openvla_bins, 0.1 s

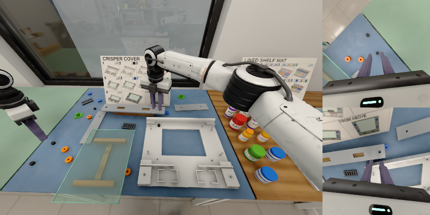R -22 -3 571, 0 71 70, 94 25 -25, 24. L -523 120 468, -10 80 59, -82 -40 41, 31. Base. Camera 498, 0 -71 -71

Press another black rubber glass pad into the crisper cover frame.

128 128 128 128 128 128 48 127 131 131 128 128 128 62 128 128 128
